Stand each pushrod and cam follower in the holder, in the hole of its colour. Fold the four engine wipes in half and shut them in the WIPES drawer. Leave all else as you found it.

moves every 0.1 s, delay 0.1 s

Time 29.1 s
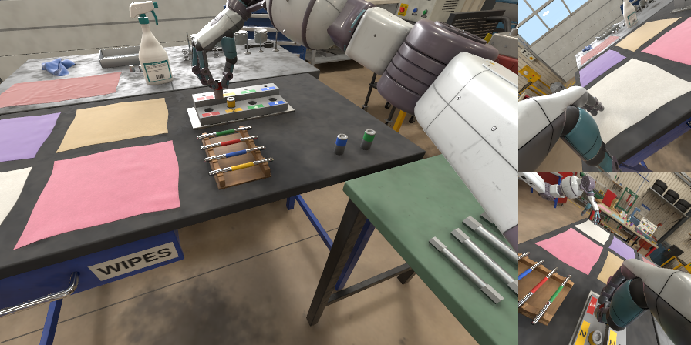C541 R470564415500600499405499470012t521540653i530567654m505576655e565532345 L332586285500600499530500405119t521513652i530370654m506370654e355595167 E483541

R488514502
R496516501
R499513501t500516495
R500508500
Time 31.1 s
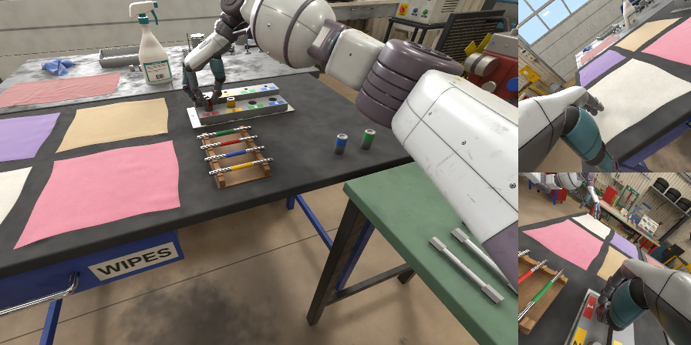C541 R464577416499600500405499470012t521540653i530567654m506576655e560539346 L332586285500600500530500405119t521513652i530370654m506370654e356595167 E483541

R500504500
R500505500
R500505500
R500505500
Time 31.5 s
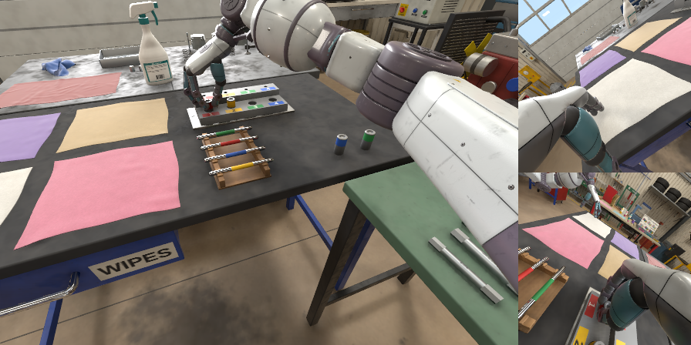C541 R464580416500600500405500470012t521539653i530567654m506576655e560540346 L332587285500600500530500405119t521513652i530370654m506370654e356595167 E483541

R500504500
R500503500
R500503500
hold
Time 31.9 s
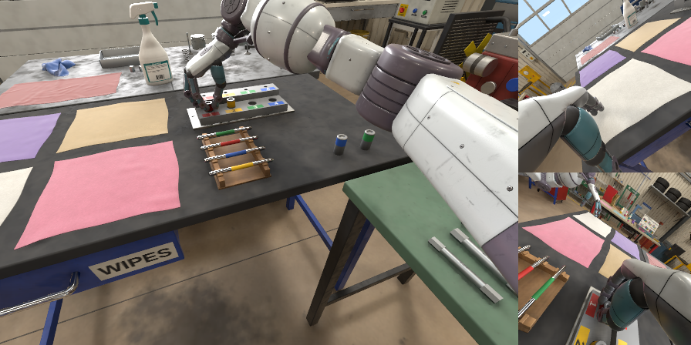C541 R464581416499600500405499470012t521539653i530567654m506576655e560541346 L332587285500600500530500405119t521513652i530370654m506370654e356595168 E483541

R500500501
hold
hold
hold
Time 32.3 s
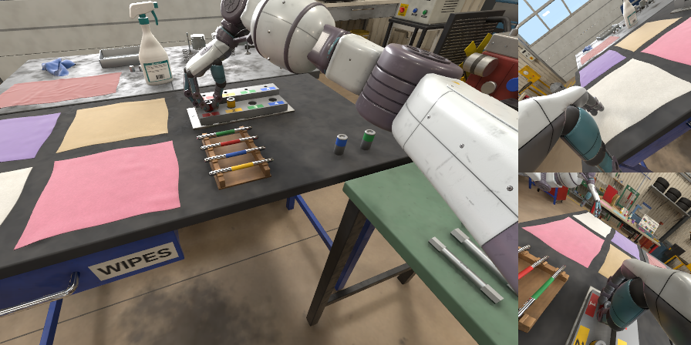C541 R464580416499600500405499470012t521539653i530566654m506576655e560540346 L332587285500600500530500405119t521513652i530370654m506370654e356595167 E483541

Ri499496498
hold
R500501500t500510497i500497499m500493497
Rt500502500i500499500m500499500
Rt500499500i501500500m500501500
Ri500501500
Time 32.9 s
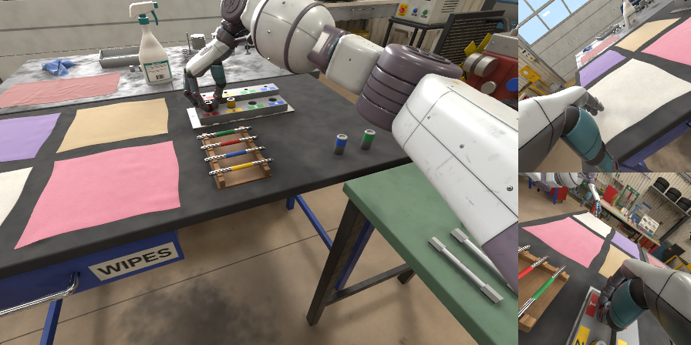C541 R464580416499600500405500470012t521539653i530567654m506576655e560541346 L332587285500600500530500405119t521513652i530370654m506370654e356595167 E483541

Rt500499500m500501500
Ri500502500
Rt500496500i500505500m500504500
Rt500492499i500514500m500508499
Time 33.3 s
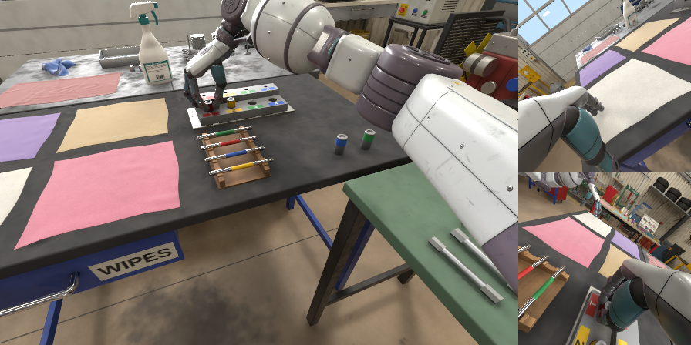C541 R464581416499600500405500470016t521537653i531569654m506578655e560541346 L332587285500600500530500405119t521513652i530370654m506370654e356595167 E483541

Rt500489499i499520500m500510499
Rt500489500i499519501m500510500
Rt500494501i499511501m500506500
Rt500498501i500503501
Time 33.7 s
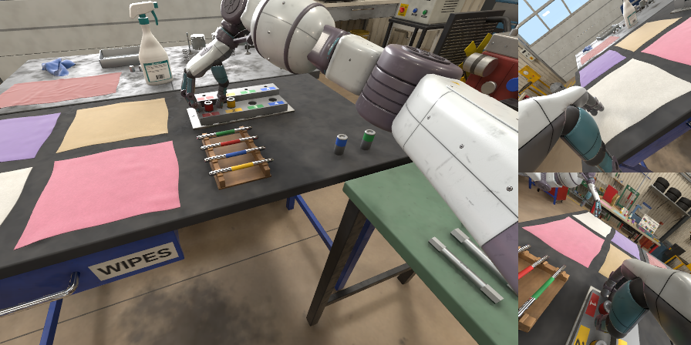C541 R464581416499600500405500470043t521526653i530589654m506589655e560541346 L332587285500600500530500405119t521513652i530370654m506370654e356595167 E483541

hold
Rt501501500
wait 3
R500495500
R500488500
R501478499
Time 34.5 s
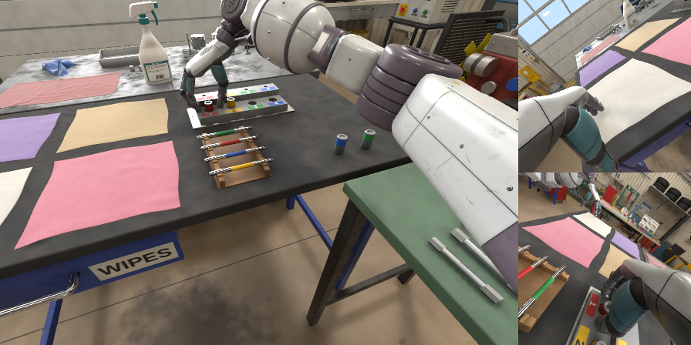C541 R464580416499600500405499470045t521525653i530590655m506591655e560540346 L332587285500600500530500405119t521513652i530370654m506370654e356595167 E483541

R503472498
R514475493
R526484488e536495497
R537494484e547500496
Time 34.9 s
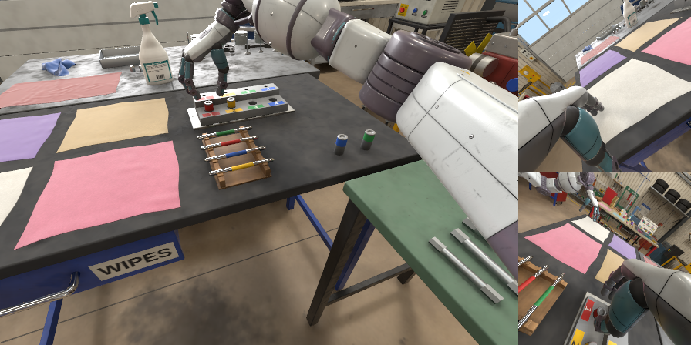C541 R466570415500600500405500470045t521525653i530590655m506591655e563536346 L332587285500600500530500405119t521513652i530370654m506370654e356595167 E483541

R542498481e552505493
R543501480e551508491
R543502479e549507489
R543502479e546505488
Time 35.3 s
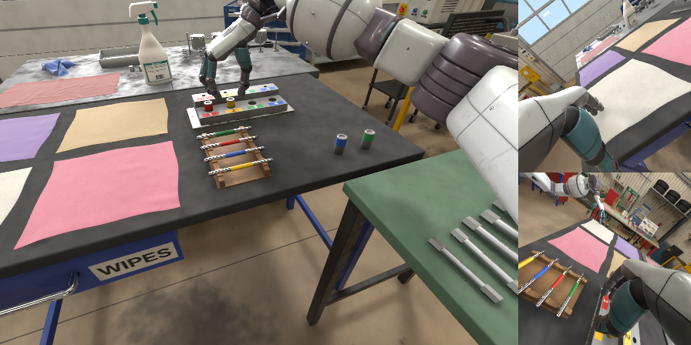C541 R483568407499600501405500470045t522525653i530590655m506591655e585537343 L332587285500600500530500405119t521513652i530370654m506370654e356596167 E483541

R543501479e546503485
R543501479
R543502480
R543502480499500499500
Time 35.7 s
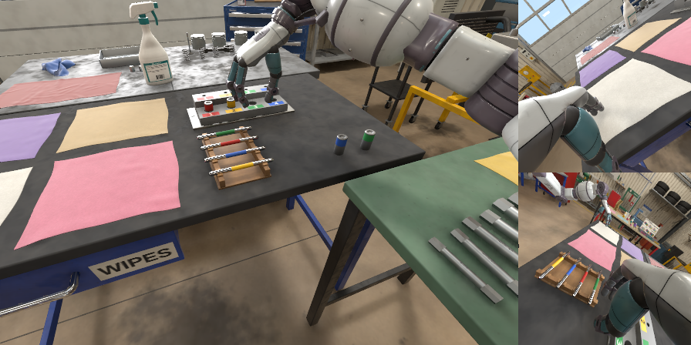C541 R504568397499600501405500470045t522525653i530590655m506591655e610540334 L332587285500600500530500405119t521513652i530370654m506370654e356596167 E483541

R543502480
R543501479e539500477
R543502479
R543501480
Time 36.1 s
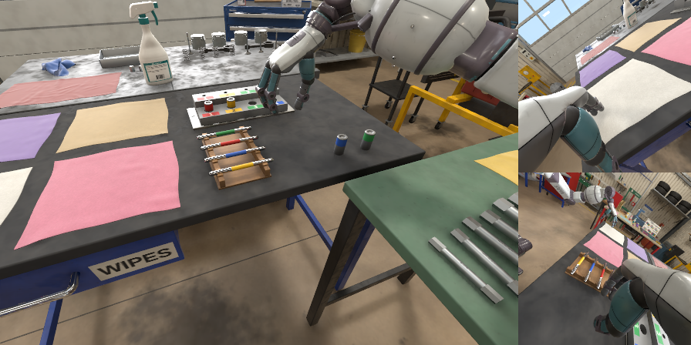C541 R521569390500600501405500470045t522525653i530590655m506591655e623541327 L332587285500600500530500405119t521513652i530370654m506370654e356595167 E483541

R543502480
R543502479
R542502480e531498472
R537505482e526497475
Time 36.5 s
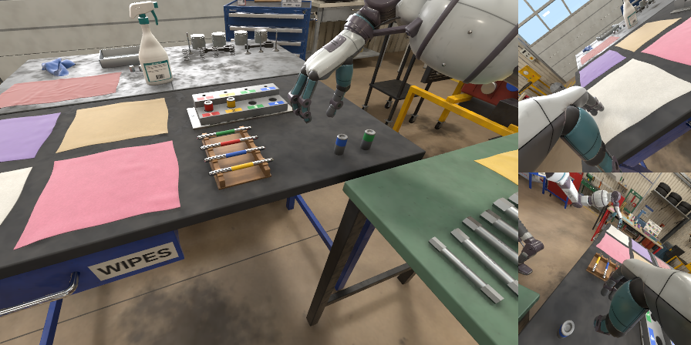C541 R539569381500600501405500470045t522525653i530590655m506591655e639542315 L332586285500600500530500405119t521513652i530370654m506370654e356595167 E483541

R530508485
R519517491
R508523497
R501523500
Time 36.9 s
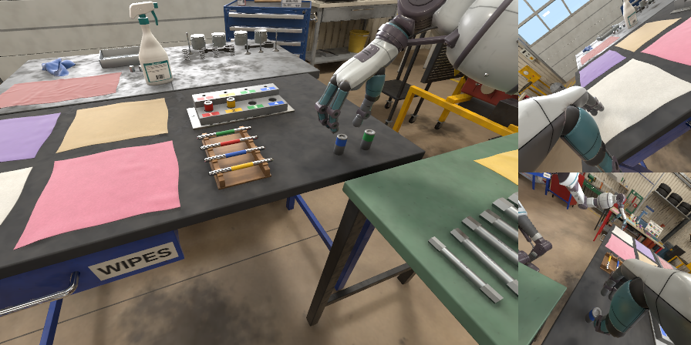C541 R552573375500600501405500470045t522525653i530590655m506591655e649542305 L332586285500600500530500405119t521513652i530370654m506370654e356595168 E483541

R500519501
R500512500
R500507499
R500503500
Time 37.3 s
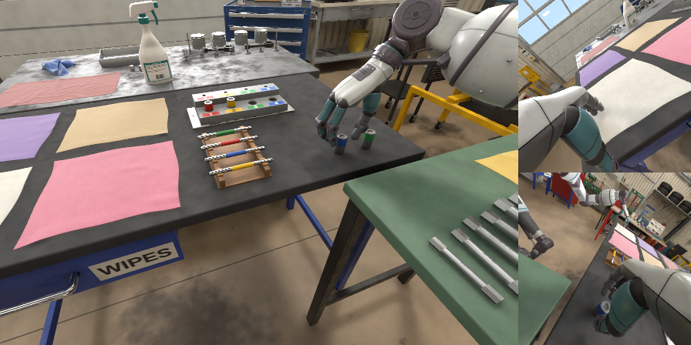C541 R553582375500600500405500470045t522525653i530590655m506591655e649544304 L332586285500600500530500405119t521513652i530370654m506370654e356595167 E483541

hold
hold
hold
Rt500504500i500495500m500496500
Rt500506500i500494500m500495500
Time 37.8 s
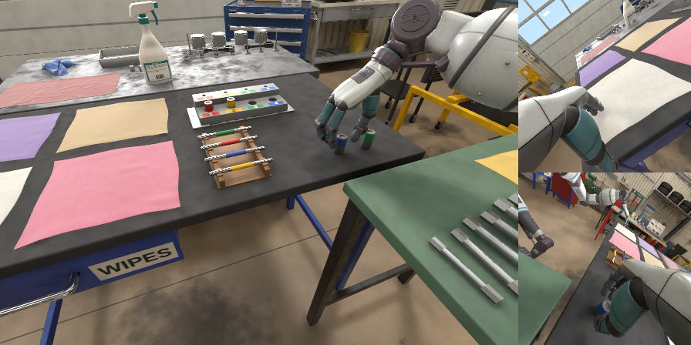C541 R553582375500600500405500470045t522525653i530590655m506591655e649544304 L332586285500600500530500405119t521513652i530370654m506370654e356595167 E483541

Ri500494500m500495500
Rt500505500i500494500m500495500
Rt500505500i500494500m500495500
Ri500494500m500495500
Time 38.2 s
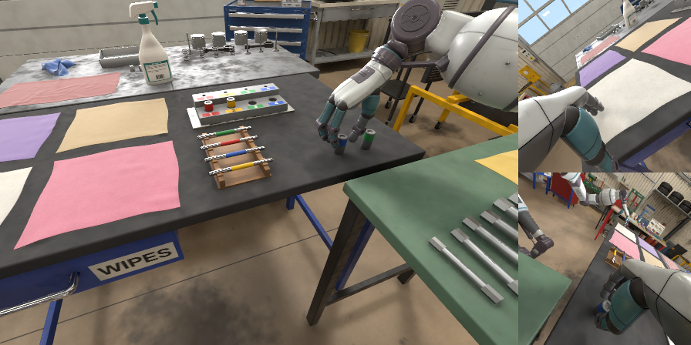C541 R553582375500600500405500470031t522532653i530582655m506584655e649544304 L332586285500600500530500405119t521513652i530370654m506370654e356595167 E483541

Rt500505500i500494500m500495500
Rt500505500i500494500m500495500
Rt500505500i500493500m500495500
Rt499500500i500493500m500495500
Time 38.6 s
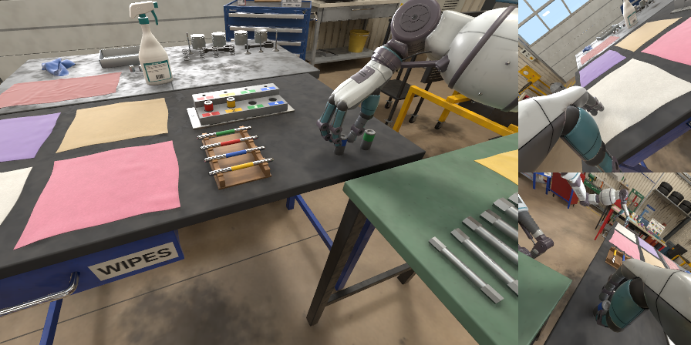C541 R553582375500600500405500470020t522537654i530575655m506578655e649544304 L332586285500600500530500405119t521513652i530370654m506370654e356595167 E483541

Ri500499499m500495500
Rt500505499i500496499m500499500
Rt501512497i500494498m500499499
Rt501515497i499492498
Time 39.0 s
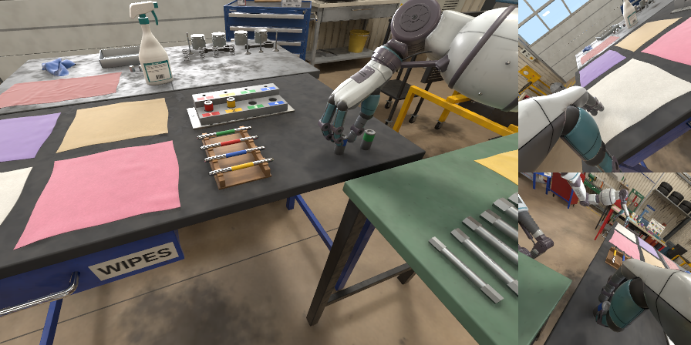C541 R553582375500600500405500470018t521535654i530573655m506575655e649544304 L332586285500600500530500405119t521513652i530370654m506370654e356595167 E483541

Rt501513497m500497498
Ri499492497m500496498
hold
Ri500491497m501495498
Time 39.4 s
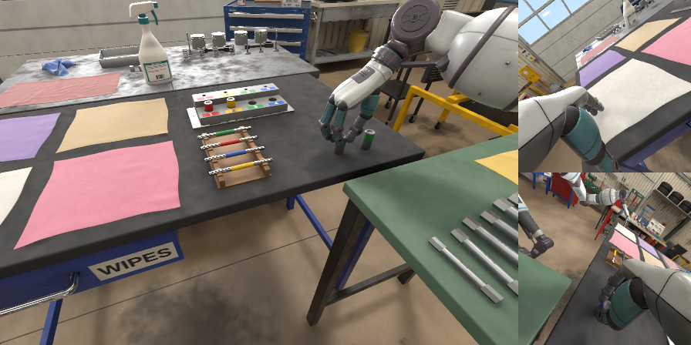C541 R553582375500600500405500470015t521539654i530572655m505576655e649544304 L332586285500600500530500405119t521513652i530370654m506370654e356595167 E483541

hold
R500498500t501512496
R500493500
R499484500
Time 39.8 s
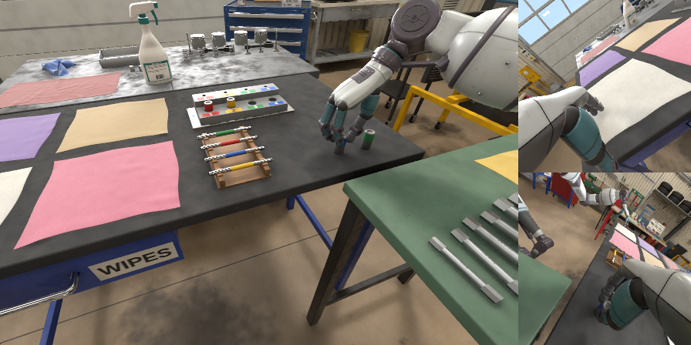C541 R553582375500600500405500470015t521539654i530571655m506576654e649544304 L332586285500600500530500405119t521513652i530370654m506370654e356595167 E483541

R499473500e497490504
R499466501t502513497
R497464505t502515497i499490497m500494498
R490472514t502516496
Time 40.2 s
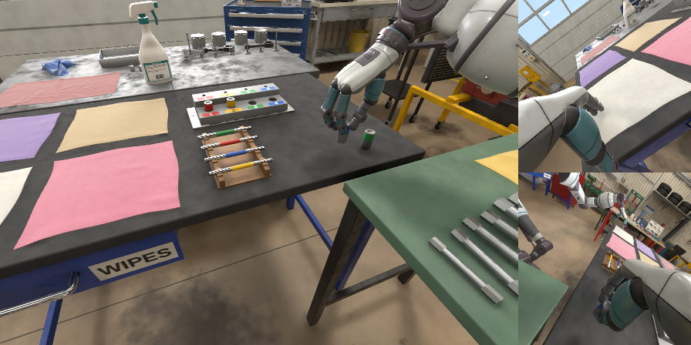C541 R553572375500600500405500470015t521539653i530571655m506576654e648541306 L332586285500600500530500405119t521513652i530370654m506370654e356595167 E483541

R483487526
R477497535e470497529
R475499538e467496529
R475499538e465498528
